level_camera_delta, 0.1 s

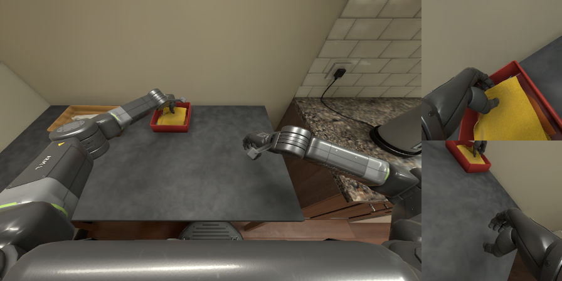R 163 491 311, 0 100 0, -34 0 94, 38, tips 15 20 124, 21 73 125, 4 74 125, -12 74 122, -28 76 109. L -217 545 639, -1 98 19, 5 19 -98, 21, tips 15 -30 124, 21 -66 126, 4 -64 125, -12 -62 121, -28 -67 110. Base. Head 0 53. Camera 593, 0 80 60, 100 0 0

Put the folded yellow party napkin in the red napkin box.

R500500500t500500500i500501500m500500500r500500500l500500500 L500500500500500500503t500502500i500500499m500497500r499496501l500499500 B500500500
